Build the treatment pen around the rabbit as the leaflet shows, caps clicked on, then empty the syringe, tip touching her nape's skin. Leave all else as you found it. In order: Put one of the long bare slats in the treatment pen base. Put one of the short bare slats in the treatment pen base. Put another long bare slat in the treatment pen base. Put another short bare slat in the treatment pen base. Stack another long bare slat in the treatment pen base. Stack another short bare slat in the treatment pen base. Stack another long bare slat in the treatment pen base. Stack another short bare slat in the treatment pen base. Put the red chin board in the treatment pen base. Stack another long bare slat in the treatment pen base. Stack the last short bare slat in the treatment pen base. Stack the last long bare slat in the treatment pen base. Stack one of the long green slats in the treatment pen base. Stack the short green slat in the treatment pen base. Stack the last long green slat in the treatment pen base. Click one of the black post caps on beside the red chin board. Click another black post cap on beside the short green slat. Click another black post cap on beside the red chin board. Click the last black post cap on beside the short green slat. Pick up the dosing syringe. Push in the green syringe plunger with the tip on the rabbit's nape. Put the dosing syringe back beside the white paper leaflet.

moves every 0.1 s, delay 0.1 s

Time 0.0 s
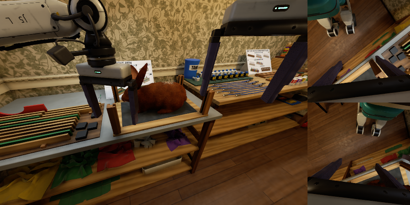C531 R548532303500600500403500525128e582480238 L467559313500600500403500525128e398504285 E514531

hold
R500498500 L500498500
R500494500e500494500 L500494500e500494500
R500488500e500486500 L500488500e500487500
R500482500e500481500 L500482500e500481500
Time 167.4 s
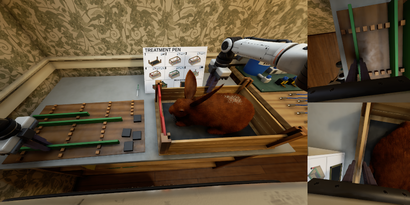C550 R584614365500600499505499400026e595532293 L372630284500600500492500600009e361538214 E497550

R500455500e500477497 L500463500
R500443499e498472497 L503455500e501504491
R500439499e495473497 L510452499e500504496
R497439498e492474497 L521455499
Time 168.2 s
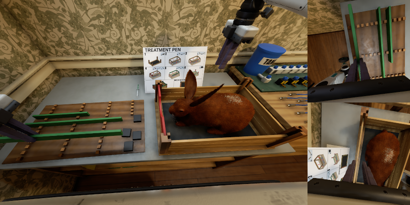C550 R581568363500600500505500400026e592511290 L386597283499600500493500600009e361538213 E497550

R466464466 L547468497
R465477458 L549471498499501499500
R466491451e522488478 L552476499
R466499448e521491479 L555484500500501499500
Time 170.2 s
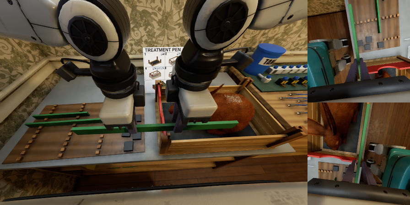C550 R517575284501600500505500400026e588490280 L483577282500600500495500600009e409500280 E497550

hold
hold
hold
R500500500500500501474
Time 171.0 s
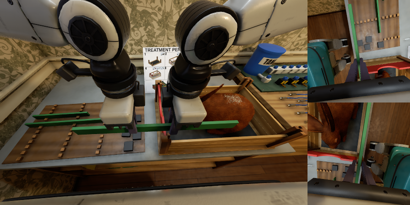C550 R514580284499600500505500400012e587492282 L483577282500600500495500600009e408500280 E497550

R500500500
hold
hold
L500500500500500500510
L500500500500500500506
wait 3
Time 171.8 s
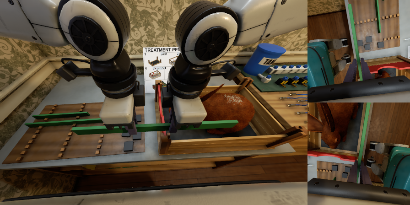C550 R514580284499600500505500400009e587492282 L483577282500600500495500600016e409500280 E497550

hold
R505500500 L500495500
R513500501e512499494 L500486500
R528499502 L491479499
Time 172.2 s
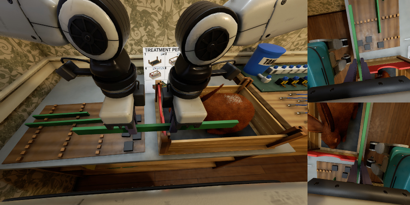C550 R515580284500600500505500400009e587492281 L483577282500600500495500600015e409500279 E497550

R544499502 L475476498
R555500502499500499500 L458479498
R561500501496500499500e555525465 L445488498e449512467
R563499500494500499500e552529460 L439498500e447520463
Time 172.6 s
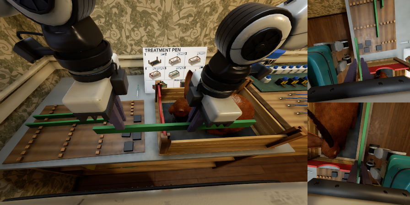C550 R529580284499600499505499400009e606498273 L475568282500600500495500600015e397499272 E497550

R563499499494500499500e545534459 L438505505e452526462
R562500500494500499500e536534462 L440513513e460530465
R559501500493500499500e527532466 L443520519e468530468
R552504500493500498500 L444523523500499501500
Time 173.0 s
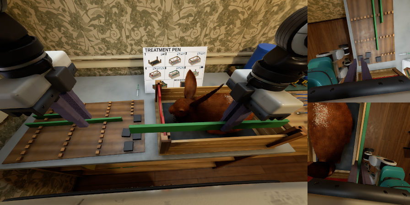C550 R557580284498600491506491401009e627513255 L449568283501600500495500600015e376510256 E497550

R541507501496500498500 L444523524
R533510501497500499500 L444524525
R530514502498500499500 L445524524
R526515502 L445524524
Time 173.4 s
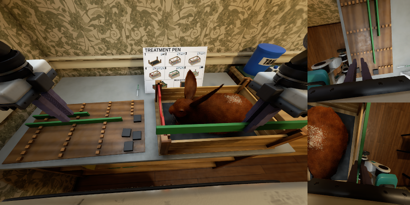C550 R579583284498598483506483402009e633524244 L422579294502600500494500600015e367522243 E497550

R520513502499500499500 L445524525
R513509501 L444524525e497506492
R506504501 L444524525
L444523525501499502500
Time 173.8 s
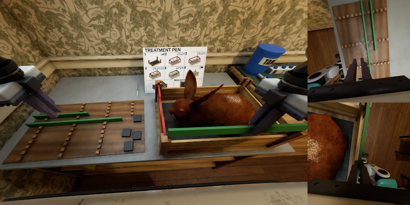C550 R588589285499598481505481402009e635529239 L398589305502600499494501600015e364528238 E497550

L444524524
L444524525
L445524525
L446524524501499501500
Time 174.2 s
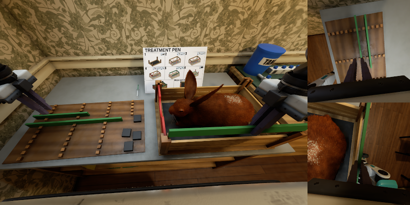C550 R588589285500598481505481402009e635530239 L374599315501600500493501600015e365530241 E497550

L448524523e511502528
L457527520
L468531516
L480533509
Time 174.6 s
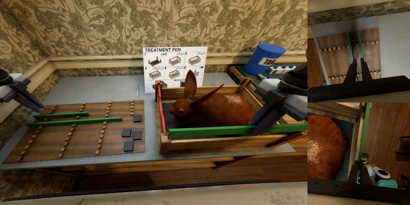C550 R588589285500598481505481402009e635530239 L352610325502600500492500600015e369532253 E497550

L490528505
L497518503
hold
L499502500
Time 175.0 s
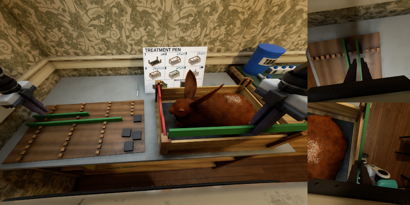C550 R588589285500598481505481402009e635530239 L347621327501600500492500600015e373538258 E497550

hold
hold
hold
R499501500 L500503501
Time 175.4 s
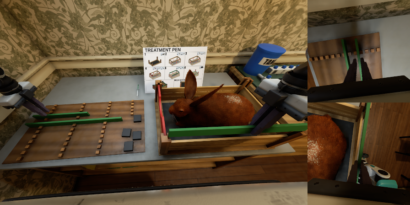C550 R588589285500598481505481402009e635529239 L347622327500600500492500600015e372538258 E497550

R498503500499500501500 L500507501
R499505500 L501510500
R500506501 L500511500
R501505502 L500511500
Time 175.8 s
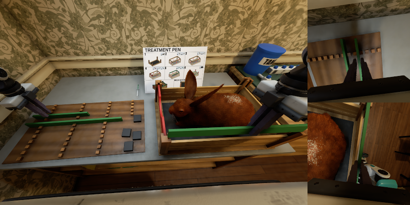C550 R588591285499598480505480402009e635529240 L347625327500600500492500600015e373539259 E497550

R501503503500499500500 L500511500
R502501502 L500510500
R503501500 L500508501
R503502499501500500500 L501505500
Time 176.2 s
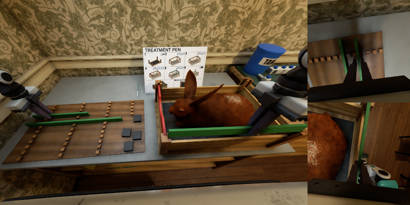C550 R588592286499598480506480402009e635529240 L347630327500600500492500600015e374541260 E497550

R501502499500500499500
R501501501500501499500
R500501502501501500500
R499501500506500500500
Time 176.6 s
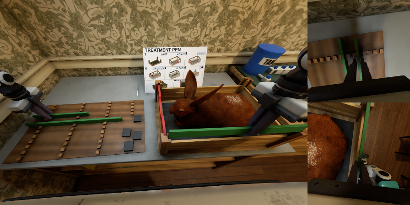C550 R589593286500598480505480402009e635530240 L347630327500600500492500600015e374542260 E497550

R499502500511500500500
R500504499513500500500
R500505500511500501500
R499503500506500501500
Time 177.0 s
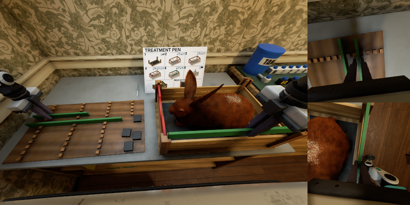C550 R589594286500600496505496400009e636536233 L347630327500600500492500600015e374542260 E497550

hold
hold
hold
R500506500 L500500500500500500485
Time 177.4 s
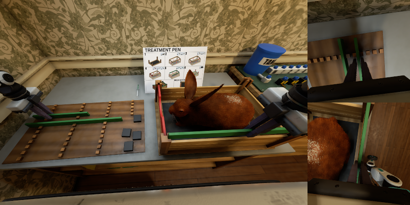C550 R588595286499600499505499400009e637539229 L347630327500600500492500600015e374542260 E497550

R500513500
R500518500
R500520500
R500516500
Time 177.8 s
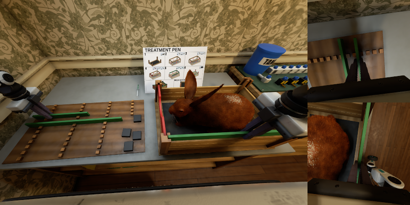C550 R588600286500600499505499400009e637539229 L347630327500600500492500600009e374542260 E497550

R500510500
R500505500
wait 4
R499502500500500501517
hold
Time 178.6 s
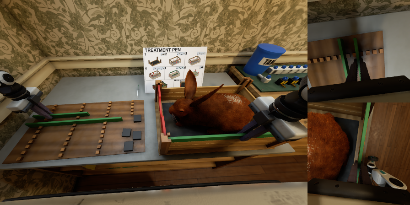C550 R589604286500600500505500400009e637539228 L347630327500600501492499600009e374542260 E497550

hold
hold
hold
hold
R500497500 L500496500
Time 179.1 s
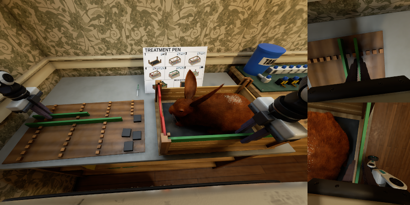C550 R588605286499600500505500400026e637540228 L347630327500600500492500600009e374542260 E497550

R500493500 L500487500
R500487500 L500473500
R501478500 L500458500e494480492
R501469500 L508451500e495477491
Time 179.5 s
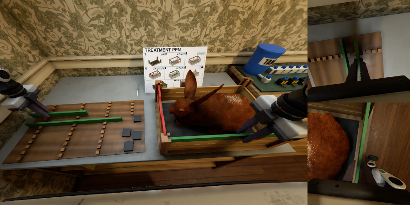C550 R588602286499600500505500400026e637539228 L347624327500600500492500600009e373539259 E497550

R500463500 L521452499e494478488
R498460502 L534459499
R497459506 L547466499
R494461512 L554472499
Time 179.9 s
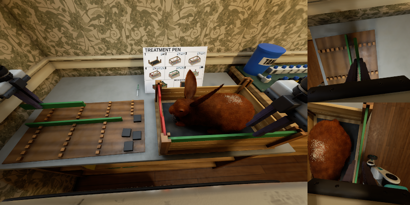C550 R588586286499600500505500400026e636536231 L355604327499600501492499600009e370530253 E497550

R491465519 L556472498499501499500
R488468524499500499500 L556472498e503489503
R487470527 L556472499e506486508
R486470528 L556473499e508486511
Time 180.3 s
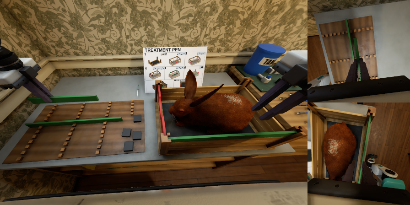C550 R584570294500600499505499400026e634525242 L379591326499600501493499600009e369525251 E497550

R486471527 L557472499e510486513
R487471527501500500500 L557472499e513486517
R487471528 L556472499e516484519
R485472528 L556472499500501499500e519482520
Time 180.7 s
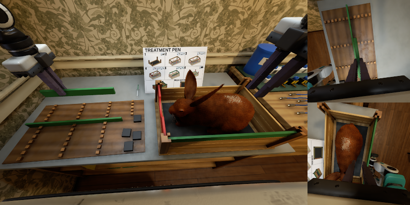C550 R578557306500600499505499400026e627512254 L404579326500600501493499600009e374519257 E497550

R481474527501500500500 L556472499e522481521
R476477525 L555472498
R471482524 L555472499
R467486522 L555472499499501499500
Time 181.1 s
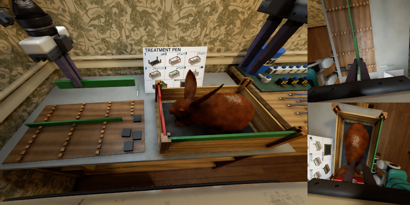C550 R570545318500600499505499400026e616502265 L428566325500600501494499600009e383511266 E497550

R464489518 L556472499e535479520
R461492512 L556474499e538478518
R459495505 L557478498e540482517
R459498501 L559483498e543486516
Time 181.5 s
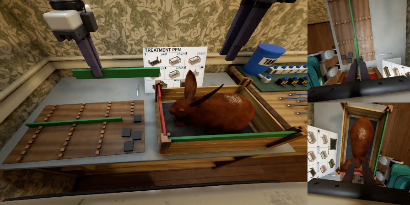C550 R554540326500600499505499400026e603496274 L453554324500600500494500600009e399502275 E497550

R460499499 L561488499e546489515
R466502498 L560493499e547492513
R474506498 L558497499e547495511
R481510499 L549500499e540497507
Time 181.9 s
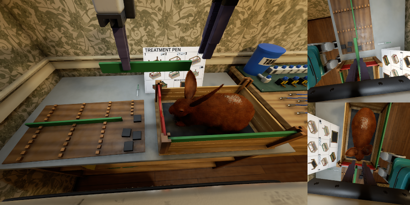C550 R538539326500600500505500400026e592492279 L477548324500600499495501600009e420497282 E497550

R486514499 L533501499
R488517499 L517500500
R489518499 L506500500
R492516500 L501500500
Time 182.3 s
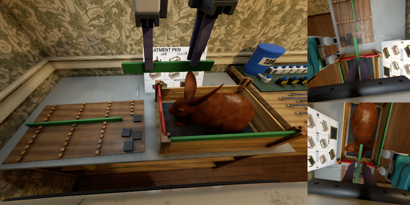C550 R530545325500600500505500400026e589494282 L495548323500600500495500600009e433496284 E497550

R494512500
R496507500
R499503500
hold
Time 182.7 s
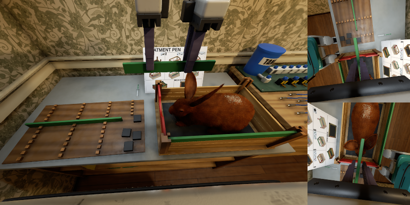C550 R527550325500600500505500400026e588495284 L496548323500600500495500600009e433496284 E497550

hold
hold
R500500500500500500474
hold
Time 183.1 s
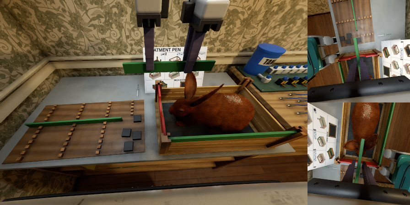C550 R527551325500600500505500400026e588496284 L496548323500600500495500600009e433496284 E497550

hold
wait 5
L500500500500500500510
L500500500500500500506
hold
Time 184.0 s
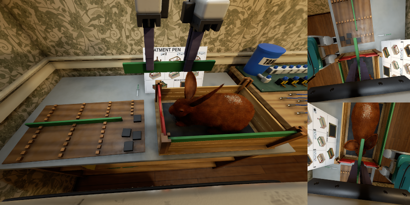C550 R527551325500600500505500400009e588496284 L496548323500600500495500600009e433496284 E497550

hold
R505500500 L500495500
R514500501e510499494 L500487500
R530499502e521501489 L492479499
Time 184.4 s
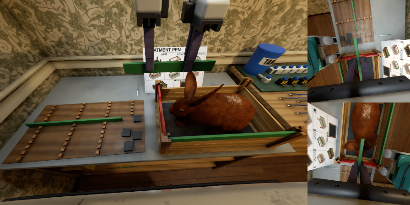C550 R528551325500600500505500400009e589496283 L496547323500600500494500600015e434496284 E497550

R548499502e533507485 L477474498
R554500502501506500500e536509482 L461480498
R550500502502517498500e530507481 L448495498
R547499502502525497500e524505481 L442512497
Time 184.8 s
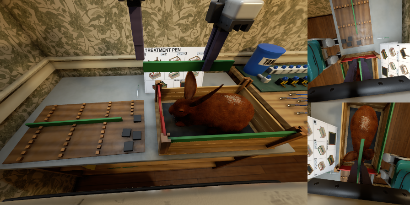C550 R546551326499600501502501400009e602498277 L486538323501600500494500600015e427493281 E497550

R548499502503528497500e522504481 L444526497
R550500502503529497500e521505481 L448533497
R551500502503529497500e519506482 L450534496
R550501502503529497500e517507483 L449535497
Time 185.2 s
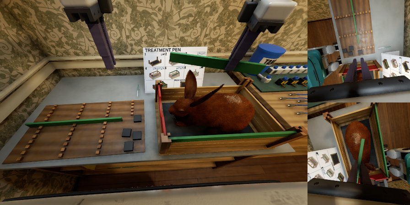C550 R568551327504600504461506408009e612501268 L462548321501600500495500600015e404498276 E497550

R549502501503529497500e516508483 L449535497
R550506499503528497500e516510483 L449535497500499501500
R551512497503527498500e517514484 L449534497
R551521494503525498500e519519481 L449534497
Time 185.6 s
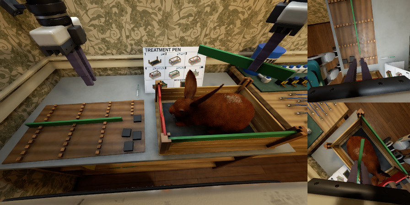C550 R590552327510599506426511434009e620504260 L439563320501600500494500600015e386508268 E497550

R552531491503522498500e521525478 L449535497
R551537488502520498500e520528477 L449535496
R550540487502520498500e517528477 L450534497
R549540487502520497500 L449534497
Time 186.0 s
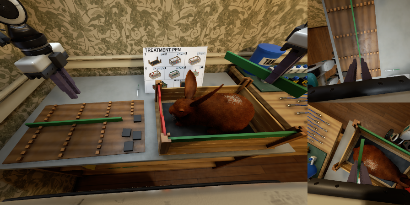C550 R613565323514599505408515464009e629515251 L416579319500600500494500600015e374519257 E497550

R547539487502519498500 L449535497500499500500
R540534488502515498500 L449535497
R530527489501509499500 L449534497e491512482
R522519491501504499500 L451534497e494509487
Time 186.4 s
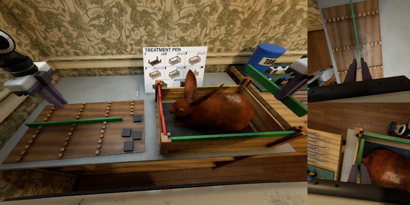C550 R631580318518598503402518490009e634526242 L397592317501600500493500600015e367527247 E497550

R517515492 L455534497
R511511494 L464534498501499501500
R505504497 L474536499
L484534499
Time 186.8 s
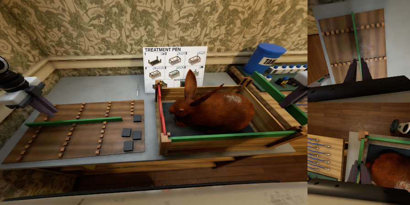C550 R641589314519598504402519496009e636531237 L374609316501600500492500600015e365531242 E497550

L493526500
L498516501
R500500500 L500507500
hold
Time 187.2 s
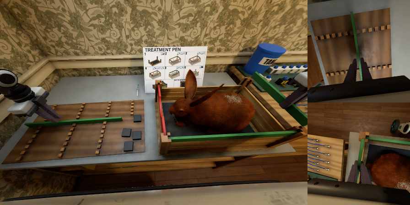C550 R641589314519598504402519495009e636532237 L370621316500600500492500600015e365534243 E497550

hold
hold
R500502500 L500503500
R500503501 L500507500
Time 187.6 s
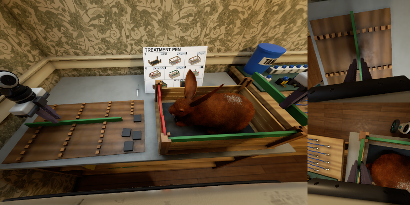C550 R641589314519598504402519495009e636532237 L370621316500600501492499600015e365535243 E497550

R500505501 L500510500
R499506500 L500511500
R498505499501501500500 L500511500
R497503498 L500511500
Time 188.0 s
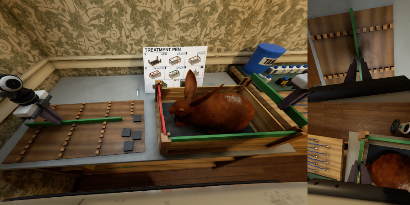C550 R641591314519598504402519495009e636532237 L370625316500600500492500600015e366536244 E497550

R499502497 L501510500
R501501497499500501500 L501508501
R501501498498500501500 L500505500
R500501499
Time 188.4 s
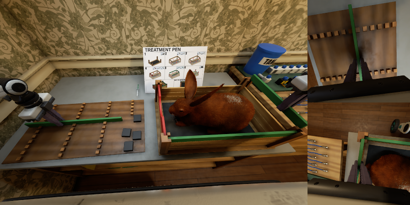C550 R641592313518598503402518496009e636533236 L370630316500600501492499600015e366537245 E497550

R499501500499499499500
R499501500499498501500
R500501501499499506500
R500502501499500511500
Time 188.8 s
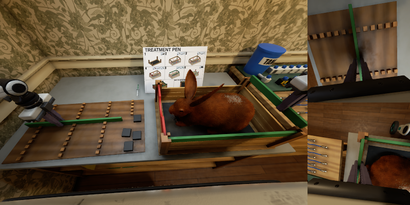C550 R641593313517599502402517494009e636532237 L370630316500600501492499600015e366537245 E497550

R501503501499500512500
R501504501500501511500
R500503501
R500501500
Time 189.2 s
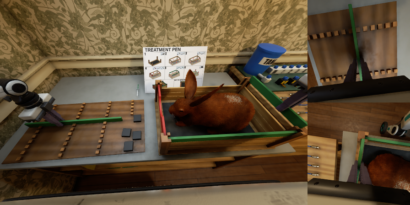C550 R641594313500600500400500495009e635532238 L370630316500600501492499600015e366537245 E497550

R500500500500500500500
hold
hold
R500506500 L500500500500500500485
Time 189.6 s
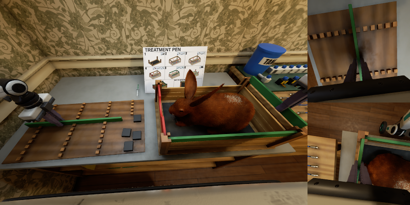C550 R641594313500600500400500495009e635532238 L370630316500600501492499600015e366537245 E497550

R500513500
R500518500
R500520500
R500516500 L500500500
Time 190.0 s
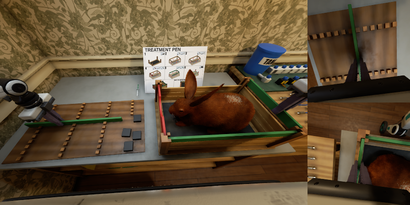C550 R641599313500600500400500495009e635532238 L370630316500600501492499600009e366537245 E497550

R500510500
R499505500
hold
hold
